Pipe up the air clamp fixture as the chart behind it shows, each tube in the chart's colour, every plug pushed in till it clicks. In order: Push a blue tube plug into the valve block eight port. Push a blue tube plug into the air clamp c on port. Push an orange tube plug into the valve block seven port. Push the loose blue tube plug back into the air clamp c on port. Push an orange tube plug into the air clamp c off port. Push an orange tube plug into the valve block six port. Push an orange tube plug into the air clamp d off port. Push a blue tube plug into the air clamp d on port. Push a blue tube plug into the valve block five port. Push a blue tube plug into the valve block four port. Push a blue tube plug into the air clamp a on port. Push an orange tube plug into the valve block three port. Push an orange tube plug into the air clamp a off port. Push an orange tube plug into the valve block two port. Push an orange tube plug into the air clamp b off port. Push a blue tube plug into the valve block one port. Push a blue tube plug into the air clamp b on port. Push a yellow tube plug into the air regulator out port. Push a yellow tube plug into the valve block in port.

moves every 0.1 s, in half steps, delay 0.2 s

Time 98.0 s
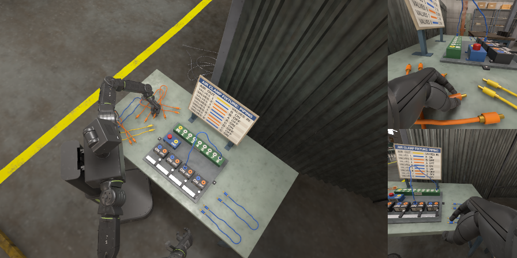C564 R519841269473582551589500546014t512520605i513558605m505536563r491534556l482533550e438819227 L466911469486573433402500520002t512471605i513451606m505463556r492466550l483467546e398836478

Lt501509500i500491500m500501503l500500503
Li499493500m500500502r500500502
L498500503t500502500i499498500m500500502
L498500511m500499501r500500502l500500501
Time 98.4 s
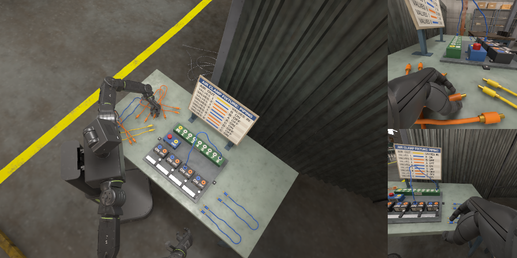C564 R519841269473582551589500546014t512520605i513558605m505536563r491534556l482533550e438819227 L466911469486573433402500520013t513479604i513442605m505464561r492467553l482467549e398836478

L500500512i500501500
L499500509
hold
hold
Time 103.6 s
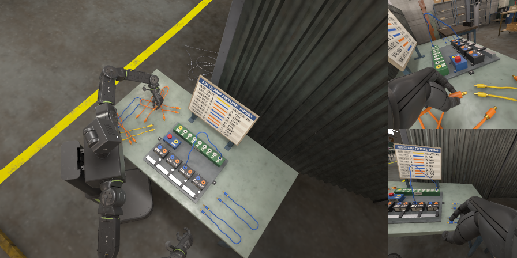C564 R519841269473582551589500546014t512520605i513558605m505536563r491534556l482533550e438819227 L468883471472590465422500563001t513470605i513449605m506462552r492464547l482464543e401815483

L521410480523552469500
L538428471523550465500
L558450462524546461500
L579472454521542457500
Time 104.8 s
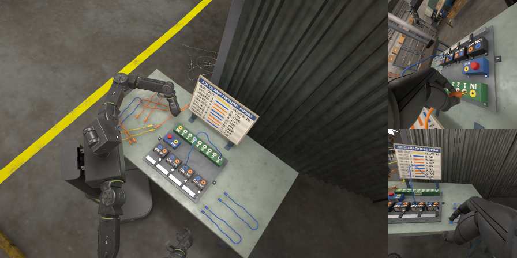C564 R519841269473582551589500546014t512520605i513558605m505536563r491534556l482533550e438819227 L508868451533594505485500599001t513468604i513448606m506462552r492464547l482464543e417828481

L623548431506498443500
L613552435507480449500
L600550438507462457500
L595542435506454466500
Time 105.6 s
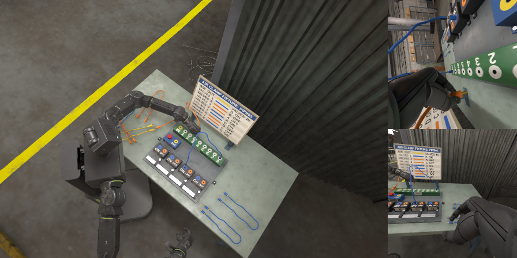C564 R519841269473582551589500546014t512520605i513558605m505536563r491534556l482533550e438819227 L545881430570568522471499596001t514468604i513448606m506462552r492464547l482464543e439851466

L616516395
L597516393
L568514394
L537514403
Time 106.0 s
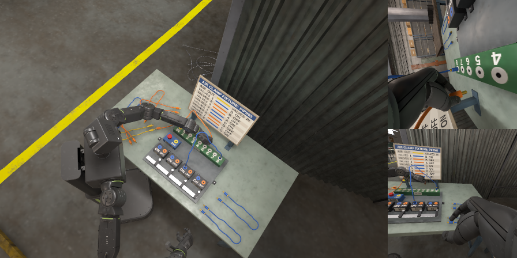C564 R519841268473582551589500546014t512520605i513558605m505536563r491534556l482533550e438819227 L568885412571564528463500593001t514469604i513448606m506462552r492464547l482464543e457856448

L512512421500498500500
L498510445
L495506469t504466480i508535479
Lt502471485i506530484
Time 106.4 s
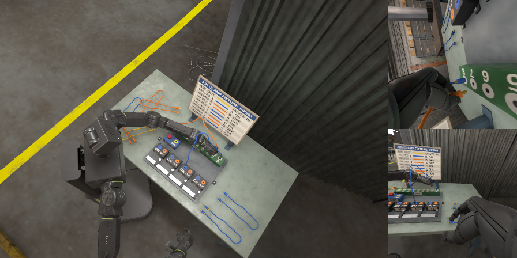C564 R519841268473582551589500546014t512520605i513558605m505536563r491534556l482533550e438819227 L575887397571564529463500593001t515469604i513448606m506462552r492464547l482464543e467856434

Lt501476489i505525488r500500499
Lt499481492i504520492
hold
hold
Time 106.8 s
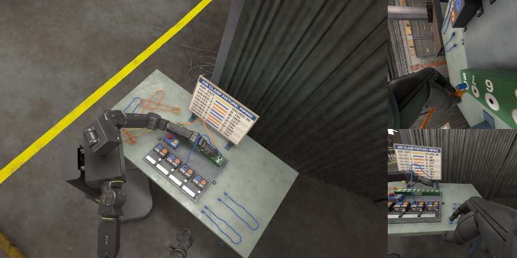C564 R519841268473582551589500546014t512520605i513558605m505536563r491534556l482533550e438819227 L575888394571564529462500593001t516469604i513449606m506462552r492464547l482464543e468857431

hold
L496498502
L495498504
hold
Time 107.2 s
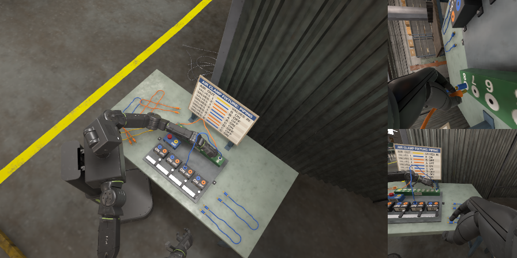C564 R519841268473582551589500546014t512520605i513558605m505536563r491534556l482533550e438819227 L575888394571564529462500593002t516470604i513449606m506462552r492464546l482464543e468857431

hold
hold
hold
hold
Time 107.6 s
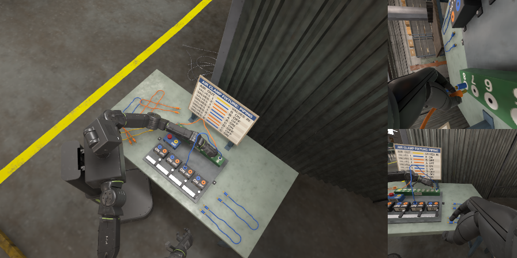C564 R519841268473582551589500546014t512520605i513558605m505536563r491534556l482533550e438819227 L575888394571564529462500593002t516470604i513449606m506462552r492464546l482464543e467857432

hold
hold
hold
hold
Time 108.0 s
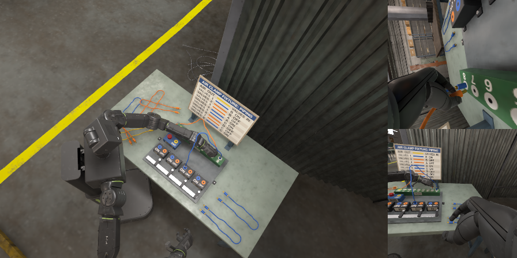C564 R519841268473582551589500546014t512520605i513558605m505536563r491534556l482533550e438819227 L575888394571564529462500593002t516470604i513449606m506462552r492464546l482464543e467857432

hold
hold
hold
hold
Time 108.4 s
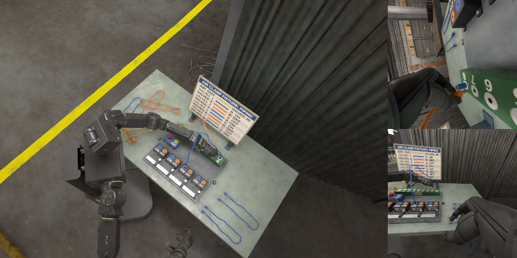C564 R519841268473582551589500546014t512520605i513558605m505536563r491534556l482533550e438819227 L575888394571564529462500593002t516470604i513448606m506462552r492464546l482464543e467857432

hold
L497506505
L496514507
L495520509
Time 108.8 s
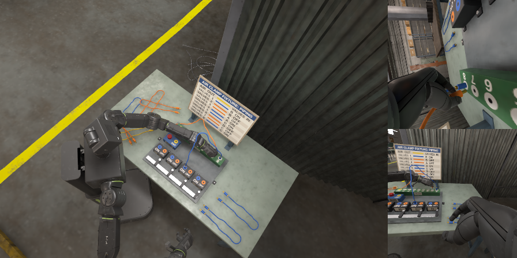C564 R519841268473582551589500546014t512520605i513558605m505536563r491534556l482533550e438819227 L575888394571564529462500593002t516470604i513448606m506462552r492464546l482464543e467857432

L495520509
L496516507
L497510505
L496506502
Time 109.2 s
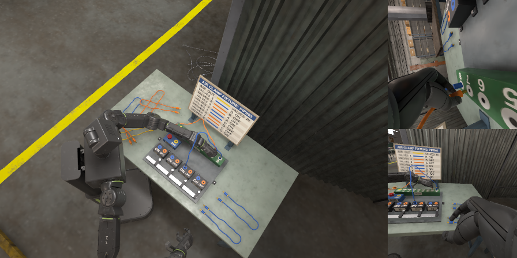C564 R519841268473582551589500546014t512520605i513558605m505536563r491534556l482533550e438819227 L574891395571564529462500593002t516470604i513448606m506462552r492464546l482464543e467858432

L497506501
L497506501
L497506501
hold
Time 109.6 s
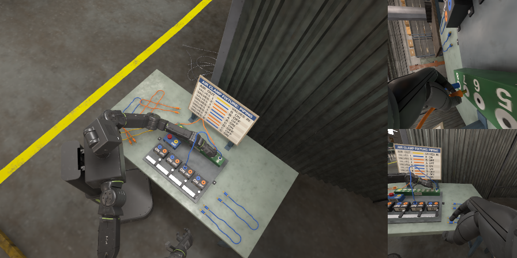C564 R519841268473582551589500546014t512520605i513558605m505536563r491534556l482533550e438819227 L574893396571564529462500593002t516469604i513448606m506462552r492464546l482464543e467858432

hold
hold
L499502497512500507500
L500502493522500513500
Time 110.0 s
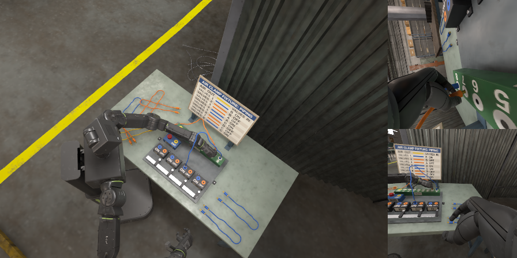C564 R519841268473582551589500546014t512520605i513558605m505536563r491534556l482533550e438819227 L574894396571564529462500593002t515469604i513448606m506462552r492464546l482464543e466858431

L499506495521500512500
L497512498
L496516502t501476490i505524489
L497522505t502473487i505528486
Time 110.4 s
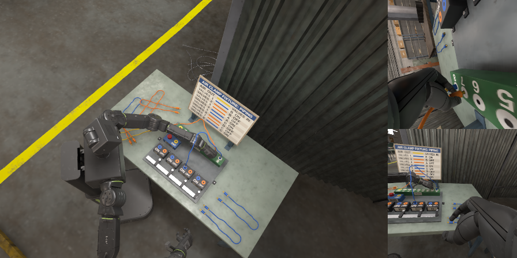C564 R519841268473582551589500546014t512520605i513558605m505536563r491534556l482533550e438819227 L574894395568565535463489592002t515469604i513448606m506462552r492464546l482464543e469857429

L497522505t503469484i506531483
L495526504501500503500t504466481i507534480
Lt505464478i508537477
Lt507462476i509538475
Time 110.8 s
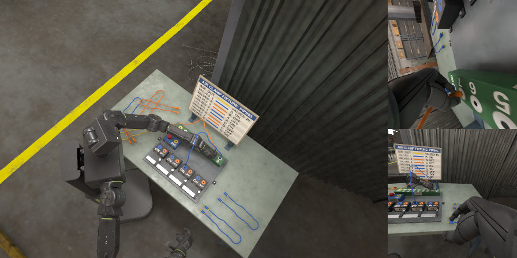C564 R519841268473582551589500546014t512520605i513558605m505536563r491534556l482533550e438819227 L574896395568564535463488592001t513469604i513448606m506462552r492464546l482464543e469857429

Lt506463476
Lt506463477
hold
hold
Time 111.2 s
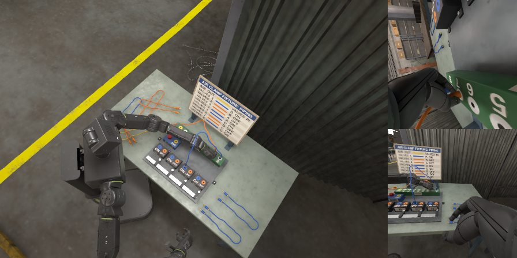C564 R519841268473582551589500546014t512520605i513558605m505536563r491534556l482533550e438819227 L574897395568565535463488592001t512468604i513448606m506462552r492464546l482464543e469857428

L498502503t506466480i508537478
L498492503t505468482i507535480
L498490503t505470484i507533482
Lt504471485i507532483
Lt502471485i506531484
Lt500474488i505528487
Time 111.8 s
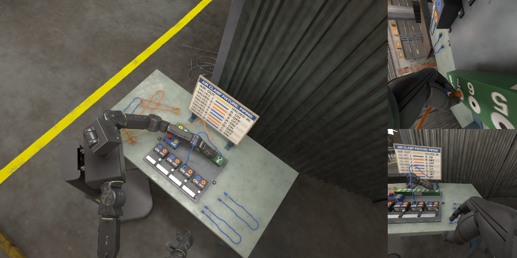C564 R519841268473582551589500546014t512520605i513558605m505536563r491534556l482533550e438819227 L574896395567565536463488592001t514468604i513448606m506462552r492464546l482464543e469857428

Lt500473487i506529486
Lt500473486i506530484
L497496501t500485494i503517494
L497498501t500501500i501500500
L494494499i500499500
L488490497t499501500i499499500
L481482493t499501500i499499500
